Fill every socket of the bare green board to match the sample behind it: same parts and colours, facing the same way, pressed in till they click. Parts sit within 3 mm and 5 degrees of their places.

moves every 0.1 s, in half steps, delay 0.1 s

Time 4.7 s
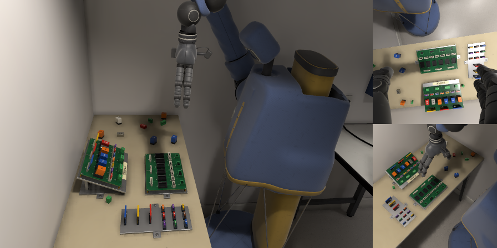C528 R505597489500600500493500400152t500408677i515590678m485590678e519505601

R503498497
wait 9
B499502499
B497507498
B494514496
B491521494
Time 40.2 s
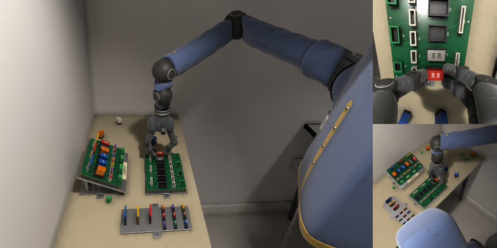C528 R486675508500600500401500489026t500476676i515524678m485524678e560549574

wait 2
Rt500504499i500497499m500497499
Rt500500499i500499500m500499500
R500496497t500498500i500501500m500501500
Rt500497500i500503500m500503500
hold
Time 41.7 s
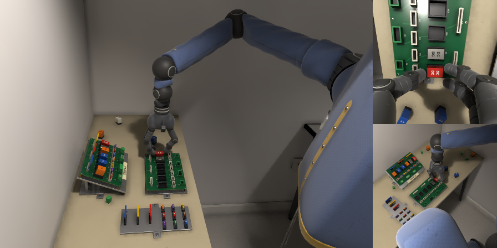C528 R485672508499600500401499489032t500472676i515527678m485527678e561548574

R471504493
R483512496
R493512498
R500514500e496510498
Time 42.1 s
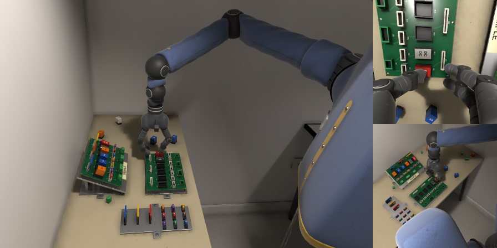C528 R479672507500600500401500488035t500470676i515527678m485528678e556548571

R500520500e497512500
R500522500t500502501e504510505
Re504516505
Rt500502502
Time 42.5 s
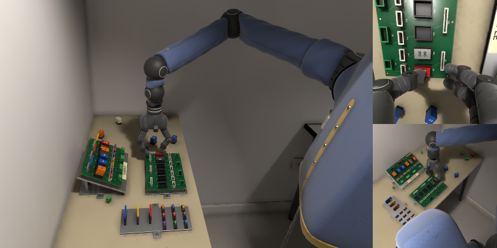C528 R479672507502600500401502489035t500470675i515528678m485528678e555547570

hold
hold
R502504499
R502490499
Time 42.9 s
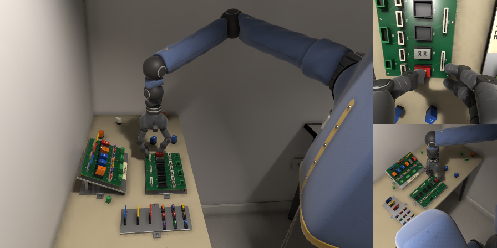C528 R479672507503600500401503489035t500470676i515528678m485528678e554548570

R502488499t500502501
hold
Rt500500499
Rt500499499
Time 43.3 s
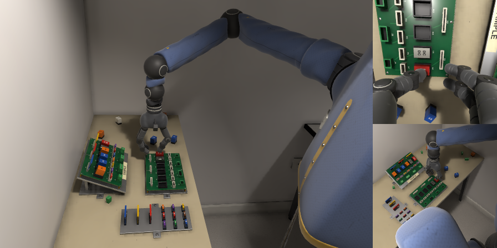C528 R479671507500600500401500489033t500472678i515528678m485528678e556547571

hold
hold
R502494499t500509500i500492500m500492500
R502488496500498500500t500512500i500489500m500489500
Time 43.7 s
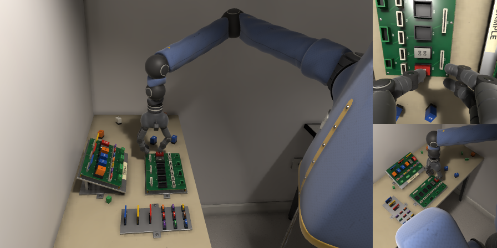C528 R479671507500600500401500489034t500471677i515527678m485528678e556547571

R508482478496484501500t500511500i500489500m500489500
R512482459492466499500t500502499i500498500m500498500e503490500
R518486443489448499500t500505498i500496499m500496499
R519492432484438500500t500501500i500499500m500499500
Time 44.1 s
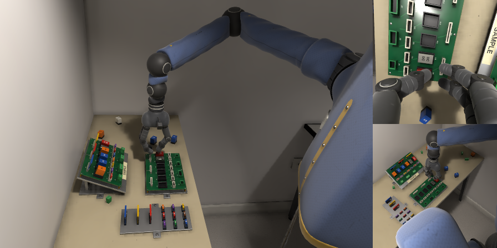C528 R481668502500600496404499473014t500482676i515518678m485518678e557545571

R522498430484434503500t500504499i500497499m500497499
R523500431483434504500t500505499i500496499m500496499e497508500
R522498430481434505500t500500501i500499501m500499501e497506500
R522498430481434508500t500499500i500500501m500500501e498510501
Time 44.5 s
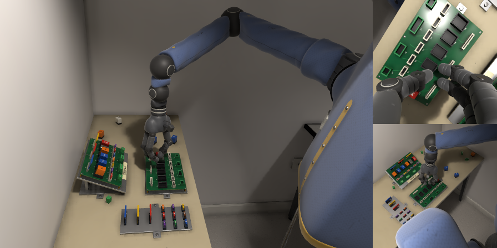C528 R485668488502599485427492432006t500486675i515515677m485515677e556546571

R522500430481436511500t500497501e500514503
R522500430481436511500e496510498
R520500431480436514500t500499501e496512498
R522498430479436515500e497516500
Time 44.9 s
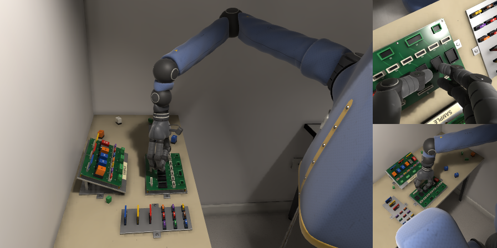C528 R489668473505596474467477409009t500484676i515515678m485515678e554546570

R522496430478438518500e497516500
R522500430480438519500e494518499
R523500431480438522500e496516501
R522500430478440524500e496518501
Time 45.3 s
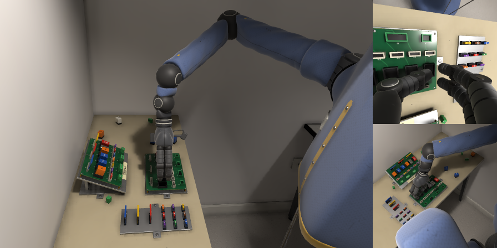C528 R494668459507593463514462408009t500484677i515515678m485515678e552549569

R522500430476442525500
R523500431478442526500
R523500431477442529500
R520502431477444529500e489524493
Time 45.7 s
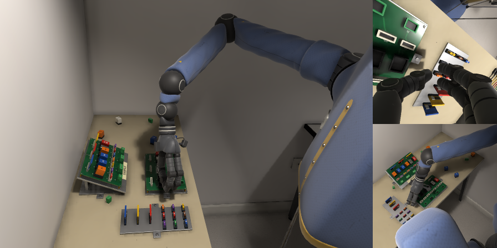C528 R498668444509587452557456430009t500484677i515515678m485515678e550552567

R520508439479452525500e488520492
R514510452485466520500e491522495
R509508474492482512500e498518501
hold
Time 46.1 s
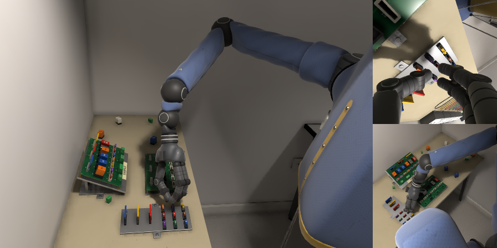C528 R501670433511583445581461457009t500484677i515515678m485515678e547556565

R503498497
hold
hold
hold
R500512497
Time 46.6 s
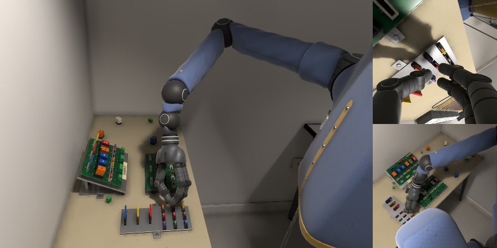C528 R502671433511582444582461458009t500484677i515515678m485515678e547557565

R502526499
R503534497
R500530497
R500520497
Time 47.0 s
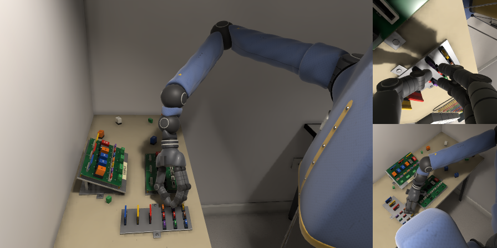C528 R502675433511582444582461458009t500484677i515515678m485515678e546560565

hold
hold
hold
Rt500505500i500495500m500495500
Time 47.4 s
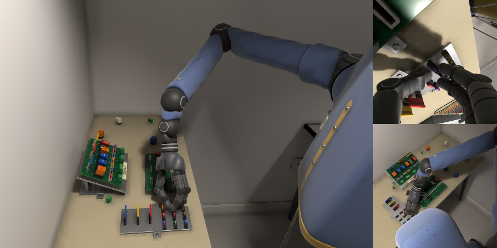C528 R502678433511582444582461458009t500484677i515515678m485515678e546562564

hold
Rt500505500i500495500m500495500
Rt500505500i500495500m500495500
Rt500503499i500498499m500498499
Rt500507497i500495498m500495498
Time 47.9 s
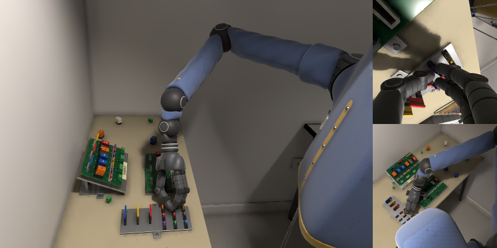C528 R502678433511582444582461458000t500489677i515510678m485510678e546562564

R500498497t500510495i500492496m500493497
Rt500510495i500491496m500493497
Ri500490496
hold
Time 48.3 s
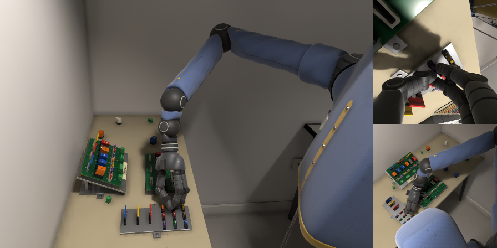C528 R502678433511582444582461458000t500492676i515510678m485505676e546562564

Ri500490496
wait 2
R500482497
R501466502e509480508
R499452524e525466521
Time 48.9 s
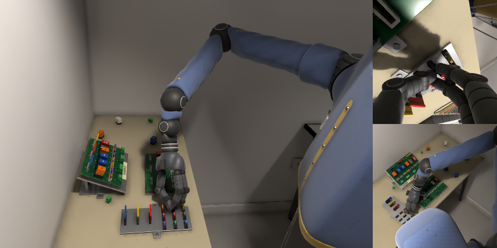C528 R502677432511582444582461458000t500492675i515510678m485505676e546561564

R496452555e545466535
R493466589e562470547
R491484611e571480550
R489494621e572486549
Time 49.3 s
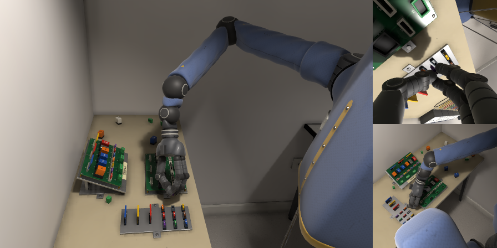C528 R501668443510582444582461458000t500492675i515510678m485505676e554554571

R489498624500500500500e570486543
R490498623e565484537
R487496622501498502500e558482532
R489496621e553490526
